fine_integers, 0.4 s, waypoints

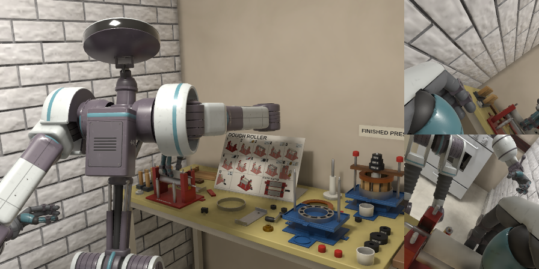R 538 -15 134, 0 0 -100, -86 51 0, 29, tips 22 37 152, 33 86 154, 10 86 154. L 135 369 82, 46 -89 -4, -89 -46 -3, 60, tips 21 -18 153, 30 -98 155, 6 -98 155. Base. Camera -1166 -510 675, 96 20 -20, 19 -98 -5
53835,-1517,13446,-15586,27261,-60,2871,2162,3715,15248,3333,8609,15411,974,8643,15396,13528,36945,8177,15820,-10010,15447,5984,2148,-1788,15343,2972,-9827,15482,595,-9797,15450,0,0,0

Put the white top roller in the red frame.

53835,-1509,13536,-15698,27176,-59,3153,2162,3595,15252,3370,8834,15456,1002,8786,15430,13591,36951,8182,15816,-10013,15452,6077,2154,-1820,15342,2973,-9859,15482,592,-9787,15450,-37,-58,-1
